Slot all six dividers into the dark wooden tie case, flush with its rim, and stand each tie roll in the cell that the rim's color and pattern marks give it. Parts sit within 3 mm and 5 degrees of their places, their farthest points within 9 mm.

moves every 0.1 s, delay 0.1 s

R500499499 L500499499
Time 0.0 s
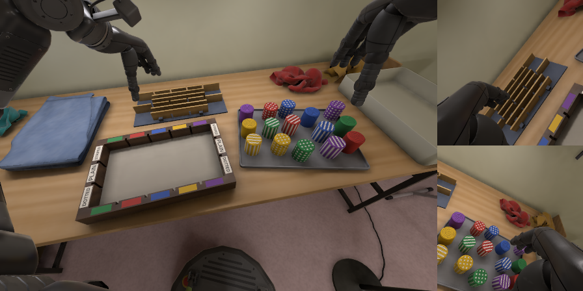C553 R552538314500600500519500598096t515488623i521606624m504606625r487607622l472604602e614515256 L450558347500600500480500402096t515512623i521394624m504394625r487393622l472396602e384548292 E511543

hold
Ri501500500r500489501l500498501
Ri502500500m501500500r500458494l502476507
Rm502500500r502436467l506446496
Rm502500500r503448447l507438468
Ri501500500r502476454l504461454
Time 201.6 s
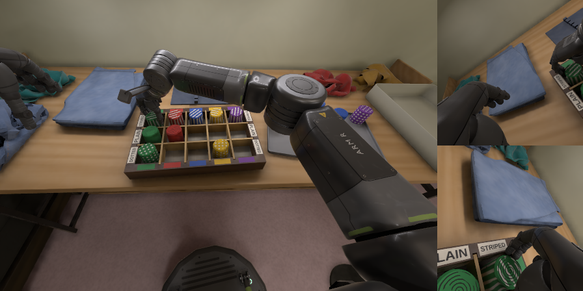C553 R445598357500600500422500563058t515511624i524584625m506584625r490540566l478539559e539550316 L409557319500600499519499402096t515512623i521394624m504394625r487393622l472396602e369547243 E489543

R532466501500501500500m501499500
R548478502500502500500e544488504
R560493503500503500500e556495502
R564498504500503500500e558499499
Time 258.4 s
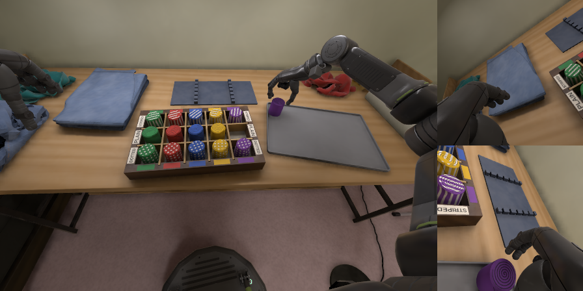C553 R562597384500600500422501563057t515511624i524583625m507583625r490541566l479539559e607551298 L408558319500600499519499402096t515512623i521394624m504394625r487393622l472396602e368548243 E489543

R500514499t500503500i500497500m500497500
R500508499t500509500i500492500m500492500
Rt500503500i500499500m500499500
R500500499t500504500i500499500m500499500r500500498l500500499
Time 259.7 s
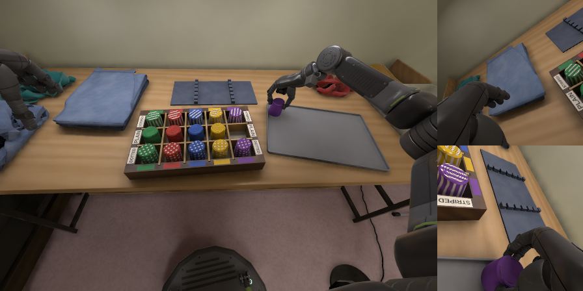C553 R562602384500600500422500563039t515519624i524573625m507573625r490540563l478539557e607554298 L408558319500600499519499402096t515512623i521394624m504394625r487393622l472396602e368548243 E489543

R500494499
R500486499
R500471499t500502500
R500456499
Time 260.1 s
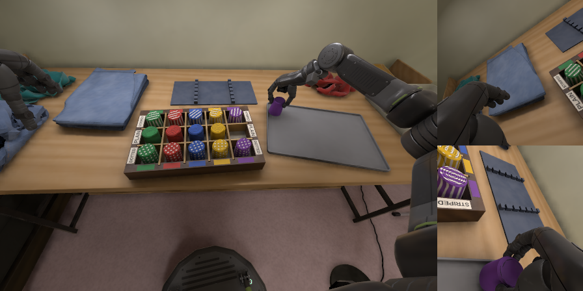C553 R562598384500600500422500563036t515521624i524572625m507572625r490540562l478540556e607553298 L408558319500600499519499402096t515512623i521394624m504394625r487393622l472396602e368548242 E489543

R493449494e499479500
R482454484e502479498
R470467473
R462483465t500502500
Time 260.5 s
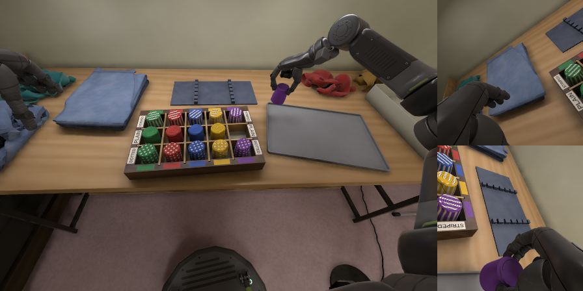C553 R556582379500600500422500563036t515521624i524571625m507572625r490540562l478540556e609546297 L408558319500600499519499402096t515512623i521394624m504394625r487393622l472396602e368548243 E489543

R456495461
R454499459
R454499460t500502500e502496498
R455499460e499492500
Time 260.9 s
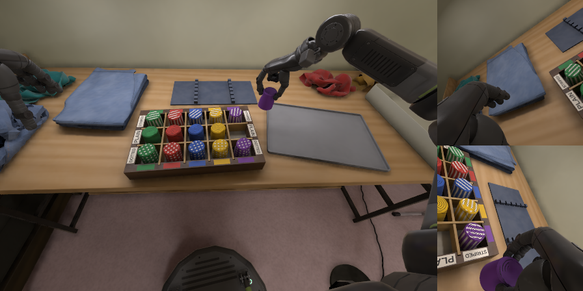C553 R539580365501600500422500563035t515521624i524571625m507572625r490540562l478540556e611545295 L408557319500600499519499402096t515512623i521394624m504394625r487393622l472396602e368548243 E489543

R456501460
R456503461t500502500m500498500
R463508466i499498500
R473510476
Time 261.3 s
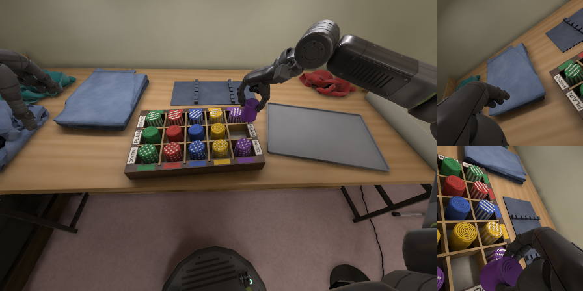C553 R523582351501600500422500563035t515522624i524571625m507571625r490540562l478540556e609543297 L408558319500600500519499402096t515512623i521394624m504394625r487393622l472396602e368548243 E489543

R485509485
R493505493l501500500
Rl501500501
Rt500501500r500500501
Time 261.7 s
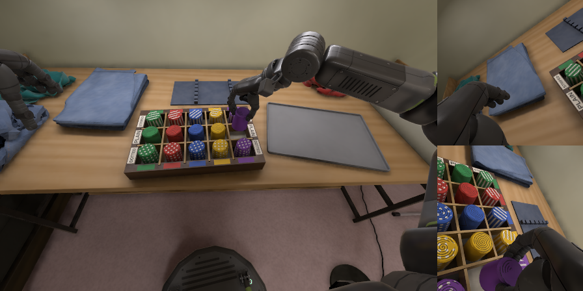C553 R519585347501600500422501563034t515522624i523570625m507571625r490540562l479540556e608544297 L408558319500600499519499402096t515512623i521394624m504394625r487393622l472396602e368548243 E489543

hold
R501500499r500500502l500499501
R502508499
R503518500
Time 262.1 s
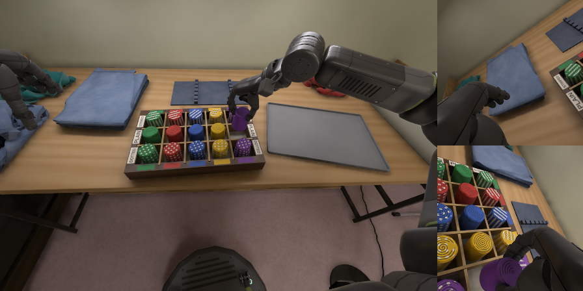C553 R519586347501600500422500563034t515521625i523570625m507571625r490540564l479539557e608544297 L409558319500600500519499402096t515512623i521394624m504394625r487393622l472396602e368548243 E489543

R503530500l500500501
R502536500
R501532499
R501522499i501500500r500500501e502506499
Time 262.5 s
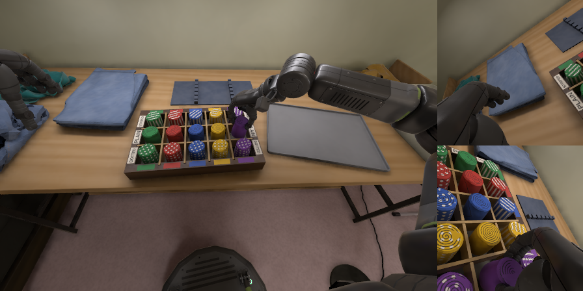C553 R520597347501600500422501563034t515521625i523570625m507571625r490540564l479539558e609548297 L408558319500600499519499402096t515512623i521394624m504394625r487393622l472396602e368548243 E489543

R501511499t500498500i501503501m500503501
R500504499t500493500i500509501m500508501r500500501l500500501
R500500499t500490500i500512500m500511500r500500501
R500500499m500509500
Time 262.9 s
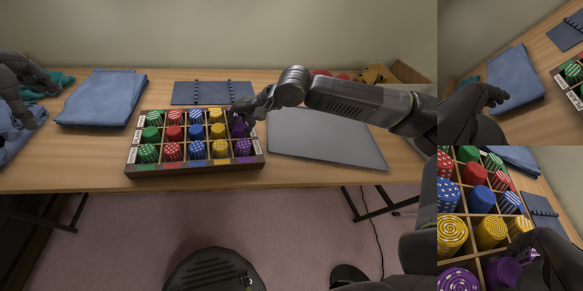C553 R520601347501600500422500563047t515516625i524578626m507578626r490540565l478539559e609549297 L409558319500600499519499402096t515512623i521394624m504394625r487393622l472396602e368548243 E489543

Rt500495500
hold
hold
R500490499m499501500
R501479499i500502501
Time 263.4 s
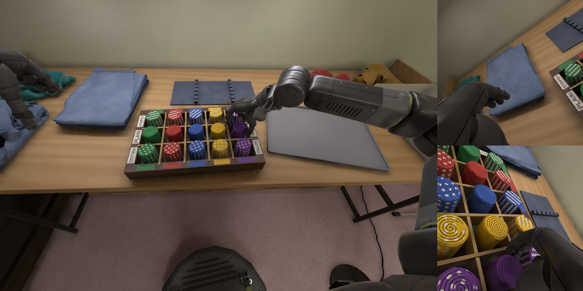C553 R520601347501600500422500563056t515511625i524582625m507582626r490540566l478539559e609550297 L408558319500600499519499402096t515512623i521394624m504394625r487393622l472396602e368548243 E489543

R503463500i500501501
R507453500500501500500t500498500i500501500m500502500
R516448501500503500500
R527449501500506500500t500499500e511482487
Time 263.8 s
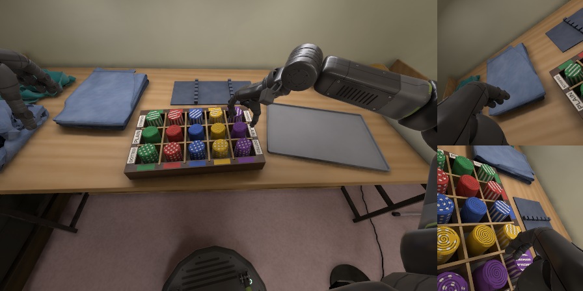C553 R522588347500600500423500563059t515510625i524584626m506584626r490540566l478539559e610546296 L409558319500600499519499402096t515512623i521394624m504394625r487393622l472396602e368548243 E489543

R537454502500507500500e516486482
R543457503500508500500e518488479
R545461503500508500500
R542464503500508500500
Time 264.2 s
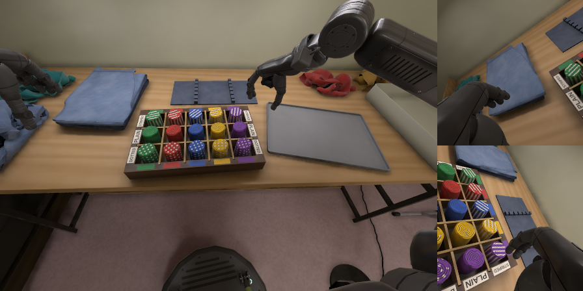C553 R537569349500600500430500571060t515509625i524584625m506585626r490540566l478539559e617540288 L408557319500600499519499402096t515512623i521394624m504394625r487393622l472396602e368548243 E489543

R534471502500507500500
R523479502500505500500
R512488501
R505495500
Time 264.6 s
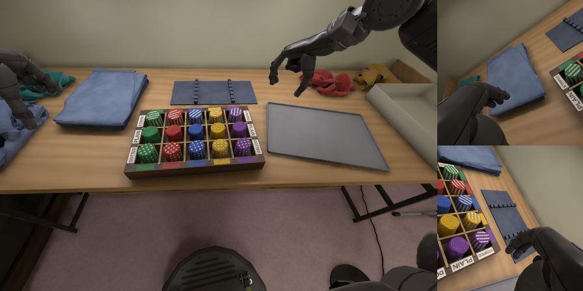C553 R547560350500600500435500576060t515509625i524584625m506585626r490540566l478539559e619539284 L408557319500600499519499402096t515512623i521394624m504394625r487393622l472396602e368548243 E489543

hold
hold
hold
hold
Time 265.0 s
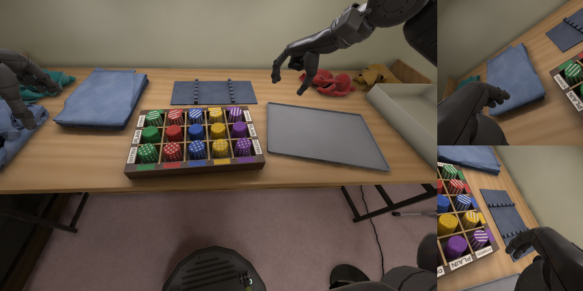C553 R548560350500600500435500576060t515509625i524584625m506585626r490540566l478539559e620539284 L408557319500600499519499402096t515512623i521394624m504394625r487393622l472396602e368548243 E489543

hold
hold
hold
hold
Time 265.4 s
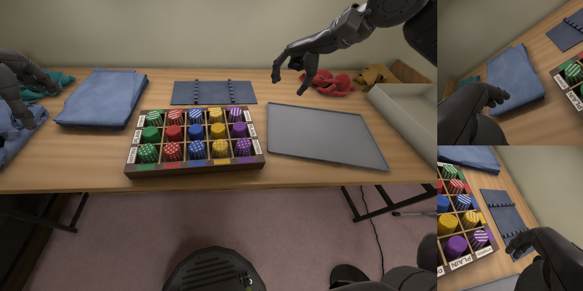C553 R548560350500600500435500576060t515509625i524584625m506585626r490540566l478539559e619539284 L409557319500600499519499402096t515512623i521394624m504394625r487393622l472396602e368548243 E489543

done
